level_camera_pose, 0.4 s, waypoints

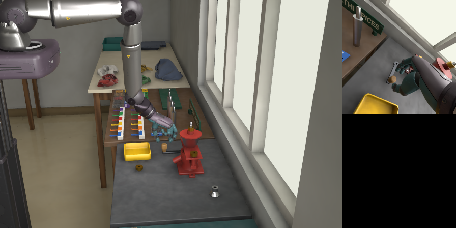R -28 682 1374, 3 100 3, 99 -3 10, 38, tips 15 20 124, 24 73 126, 7 73 125, -10 40 66, -21 39 59. Base. Camera 751, 0 38 92, 100 0 0
R493670594503600503599497510038t500500500i500500500m500500500r500500500l500500500 B500500500

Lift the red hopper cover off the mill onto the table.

R498643588502600502599498510037t500500501i500501500m500500501
